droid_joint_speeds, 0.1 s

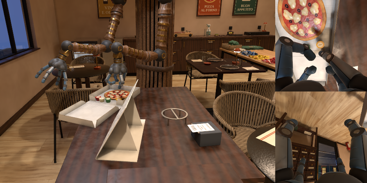R joints -10 25 7 79 -12 -72 -28, 862 -210 179, 52 -12 -85, 74 55 37, 195, tips 0 -110 179, 110 0 179, 0 109 179, -110 0 179. L joints -7 2 -6 107 0 -109 -16, 533 143 126, 0 0 -100, -87 49 0, 15, tips 0 0 179, 34 0 132, 0 -34 132, -34 0 132. Torso joints 578. Base. Camera 1619 1215 624, -73 -60 -33, -63 78 -2

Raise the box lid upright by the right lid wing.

[0.00, 0.01, 0.00, -0.02, 0.00, 0.01, 0.00, 0.00, 0.000, 0.000, 0.000, 0.000, 0.000, 0.000, 0.000, 0.000, 0.000, 0.000, 0.000, 0.000, 0.00, 0.01, 0.00, -0.02, 0.00, 0.00, 0.00, 0.92, 0.000, 0.000, 0.000, 0.000, 0.000, 0.000, 0.000, 0.000, 0.000, 0.000, 0.000, 0.000, 0.000, -0.089, -0.160, 0.36]
